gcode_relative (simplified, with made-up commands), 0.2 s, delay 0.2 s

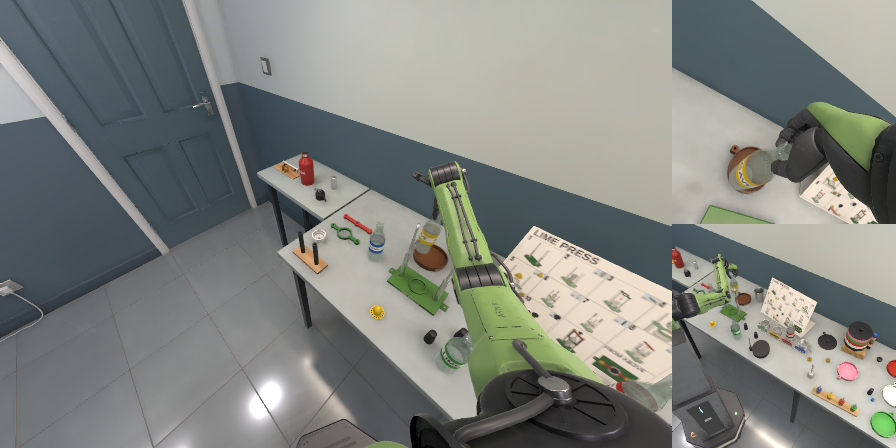R 584 -539 274, -1 0 -100, 36 -93 0, 20, tips 17 29 124, 24 64 125, 6 63 125, -10 43 56. Base. Camera 137 -24 783, 69 -22 -69, -30 -95 0

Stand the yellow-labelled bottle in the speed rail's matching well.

G91 G1 X-4.9 Y-0.5 Z2.9 A0.1 B-0.5 C0.0 S5.0
M100 (base) -44.9 2.2 -5.9
